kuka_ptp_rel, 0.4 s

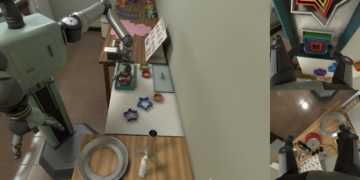R joints 145 38 -126 122 -70 36 76, 439 -205 356, 0 0 -100, 0 100 0, 126, tips 0 -75 145, 23 74 147, 0 74 147, -23 74 147. L joints 71 110 -107 121 -51 -1 -46, 241 486 43, 7 -19 -98, 80 60 -6, 66, tips 0 45 145, 23 -93 138, 0 -38 147, -23 -93 137. Torso joints 771. Base. Camera 860 -241 896, -41 58 -70, 79 61 5

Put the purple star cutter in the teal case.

L: PTP_REL {A1 0.27, A2 1.76, A3 5.66, A4 2.82, A5 -5.65, A6 1.48, A7 1.53}
L: GRIP(77.5)
L: SET_thumb({thumb_x 0.0, thumb_y 0.1, thumb_z 0.0})
L: SET_index({index_x 0.0, index_y -8.3, index_z -7.8})
L: SET_middle({middle_x 0.0, middle_y -6.3, middle_z 0.0})
L: SET_ring({ring_x 0.0, ring_y -9.3, ring_z -7.1})
